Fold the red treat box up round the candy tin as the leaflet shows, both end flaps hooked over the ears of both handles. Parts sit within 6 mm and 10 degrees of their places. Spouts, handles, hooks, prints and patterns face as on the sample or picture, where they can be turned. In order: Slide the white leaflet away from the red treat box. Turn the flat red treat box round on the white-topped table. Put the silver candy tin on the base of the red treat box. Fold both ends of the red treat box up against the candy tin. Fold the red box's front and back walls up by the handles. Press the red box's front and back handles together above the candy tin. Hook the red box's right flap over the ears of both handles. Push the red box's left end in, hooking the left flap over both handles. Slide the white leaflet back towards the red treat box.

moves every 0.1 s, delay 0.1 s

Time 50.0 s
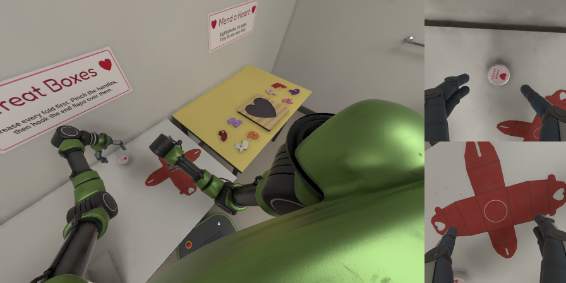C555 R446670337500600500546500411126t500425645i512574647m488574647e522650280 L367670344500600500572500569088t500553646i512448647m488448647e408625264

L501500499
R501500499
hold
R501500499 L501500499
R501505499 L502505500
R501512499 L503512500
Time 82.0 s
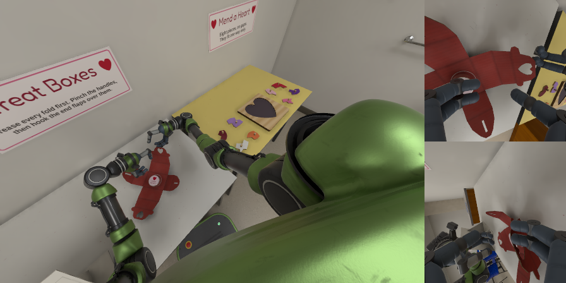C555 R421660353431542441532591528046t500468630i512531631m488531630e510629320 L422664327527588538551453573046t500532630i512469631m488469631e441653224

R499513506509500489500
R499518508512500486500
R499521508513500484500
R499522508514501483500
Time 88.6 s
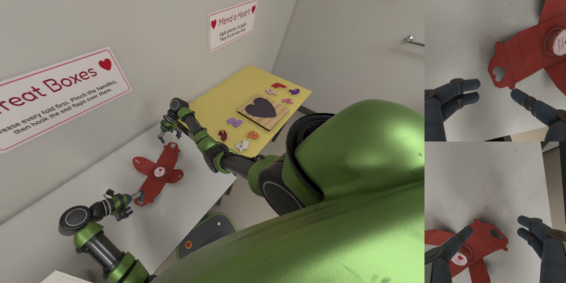C555 R438675374486599491583516554076t500452645i512546647m488546646e510631317 L414678279516598516570478568046t500532630i512469631m488469631e456654205

R485499502499500502500
hold
hold
hold
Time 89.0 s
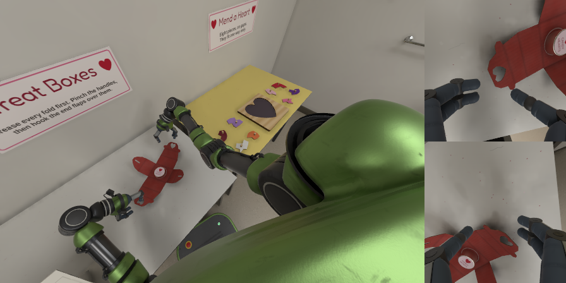C555 R433675375485598490582518554076t500452645i512546647m488546646e506628320 L414678279516598516569478568046t500532630i512469631m488469631e456654205

hold
R500502500499500503500t500508493i500492492m500491491 L500504500502501498500
R498506500497500506500t500512487i500488487m500488486 L499509501504501496500
R498512501495500507500t500513485i500487485m500488485 L498517501504502496500
R497516503495500507500t500507499i500496500m500497500 L497521502504502496500
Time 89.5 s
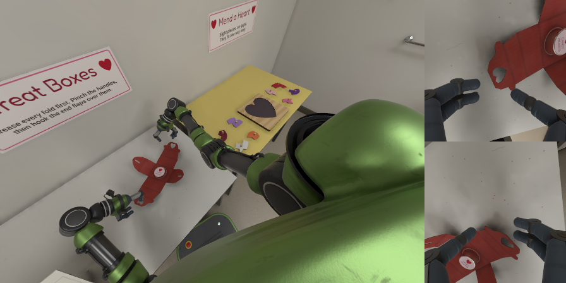C555 R432676375481597488582523553056t500462637i512536637m488535636e507628320 L414679280518597518569475567046t500532630i512469631m488469631e456654206

R497520503496500506500t500502497i500499497m500499497 L497523503503501497500
R497521501497500505500t500504498i500498498m500497498 L498522505503500497500
R495518493496500507500t500513492i500490494m500490494 L500516511504500496500
R492513486495500508500t500500497i500500497m500499498 L502511518505500495500
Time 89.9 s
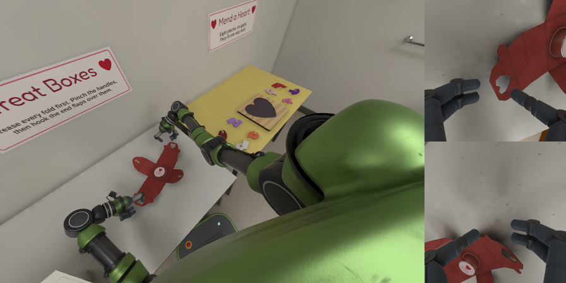C555 R431682376475596484580530552047t500467633i512532634m488531633e507626323 L413686281522595520569470566046t500532630i512469631m488469631e456654206

R490509480495500508500t500504496i500496497m500497498 L503506523
R489507477496500506500t500494500i500503499m500504500 L504505525
R490506479498500504500t500496501i500502500 L504504522500500501500
R492504482 L504503518499500502500
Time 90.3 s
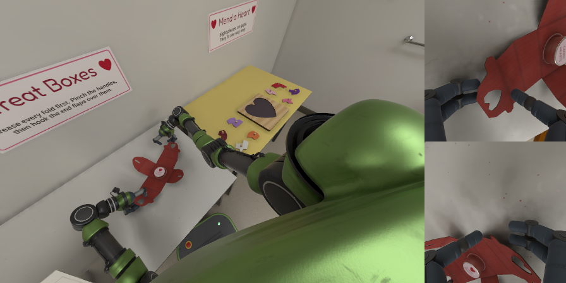C555 R427686371468592479577539550038t500472628i512528630m488528630e507627321 L414689287526593524568464564046t500532630i512469631m488469631e453654208

R495502488 L503501512
hold
hold
R500500499
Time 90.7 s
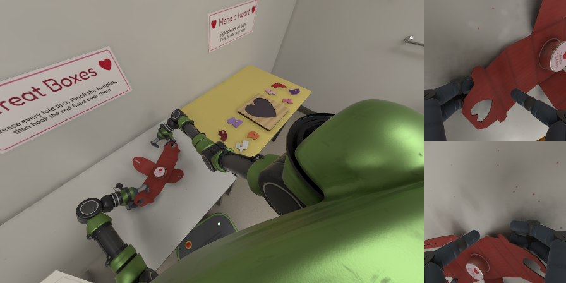C555 R425687366466592478577540550045t500468630i512530630m488531630e508630318 L415690292524594523569466565046t500532630i512469631m488469631e451654209

hold
hold
hold
R501492498499499502500 L501491501502500498500
R501486496498499504500 L501483502504500496500
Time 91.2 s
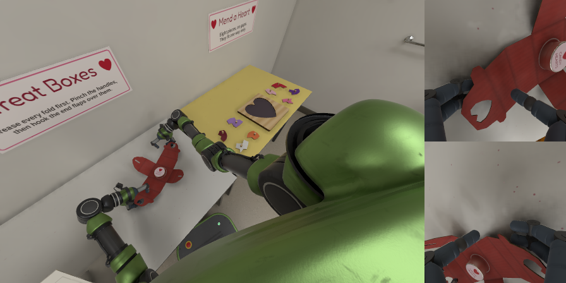C555 R425687366466592478577540550045t500468630i512530630m488531630e508630318 L415690292524594523569466565046t500532630i512469631m488469631e451654209

R501481493496498506500 L502477505505499495500
R500479491495498507500 L503475507505499495500
R500478490494497508500 L503475510505499495500
R499477489493497509500 L503475511504498496500
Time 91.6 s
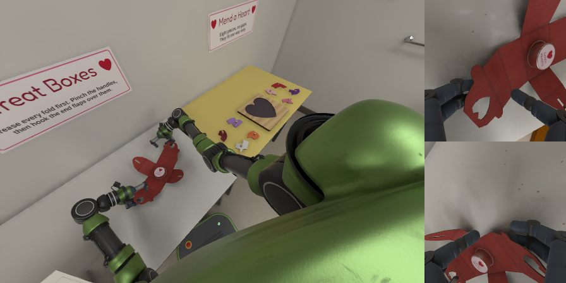C555 R425683365463589475574545550045t500468630i512530630m488531631e509631317 L415685294528592527567461563046t500532630i512469631m488469631e450654210

R499476487492496511500 L504476513503498496500
R498475485491496513500 L505477516503497497500
R498475484490496514500 L505478518502496498500
R497476483489496515500 L505479520502496499500
